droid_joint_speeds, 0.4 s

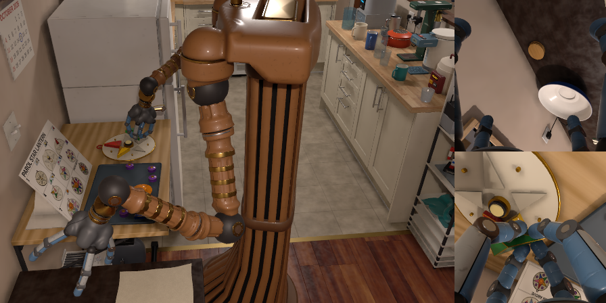R joints 69 74 -120 127 40 -73 -19, 547 -281 113, 30 -3 -95, 1 100 -3, 17, tips 0 -20 180, 12 -3 176, -2 17 178, -23 9 180. L joints -50 -23 101 132 41 -101 8, 414 626 246, 52 13 -85, -69 -53 -50, 195, tips 0 110 179, 110 0 179, 0 -110 179, -110 0 179. Torso joints 543. Base. Camera -168 1426 1192, 13 -83 -55, -99 -16 0

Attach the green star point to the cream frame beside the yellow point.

[-0.28, 0.19, -0.07, -0.52, 0.90, 0.23, -1.16, 0.99, 0.000, 0.000, 0.000, 0.000, 0.000, 0.000, 0.000, 0.000, 0.000, 0.000, 0.000, 0.000, 0.01, 0.00, 0.00, 0.00, 0.00, 0.00, 0.00, 0.00, 0.000, 0.000, 0.000, 0.000, 0.000, 0.000, 0.000, 0.000, 0.000, 0.000, 0.000, 0.000, 0.000, 0.000, 0.000, 0.000]
